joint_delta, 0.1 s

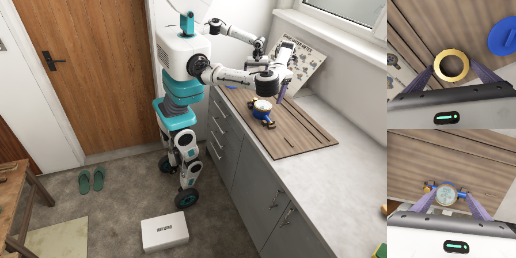R joints 123 69 -112 109 -76 94 42, 409 -351 1059, 1 0 -100, -6 -100 0, 95. L joints 97 -2 -109 55 -77 75 112, 572 -17 944, 9 -1 -100, -84 53 -8, 120. Torso joints 400. Base. Camera -406 -1061 1719, 33 66 -67, 90 -43 2

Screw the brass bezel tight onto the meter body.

L500500500500500500500477 B500500500
